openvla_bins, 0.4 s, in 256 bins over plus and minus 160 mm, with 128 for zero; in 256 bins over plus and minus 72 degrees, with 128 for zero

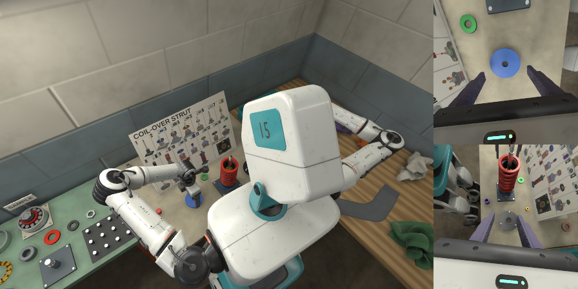R 262 -8 1048, -54 67 51, -39 -74 55, 56. L -126 253 1079, -2 60 80, 58 65 -48, 108. Base. Camera 1856, 2 -61 -80

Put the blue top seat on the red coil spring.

128 128 128 128 128 128 112 134 136 146 128 128 128 214 128 128 128
